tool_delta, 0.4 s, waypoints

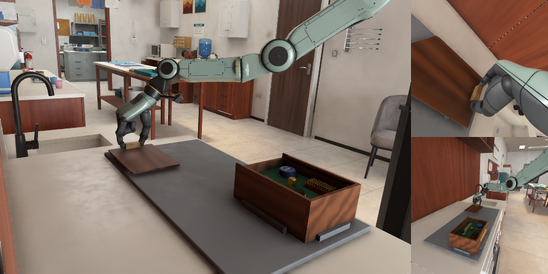R -227 326 1010, -10 98 14, -84 0 -55, 25, tips 19 26 148, 19 88 149, 8 52 79, -13 49 72. Base. Camera 371, 1 28 96, 100 -4 0

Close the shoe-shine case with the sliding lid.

R497497459500500500485t505540487i507460486m500501497r500501497 B500500500
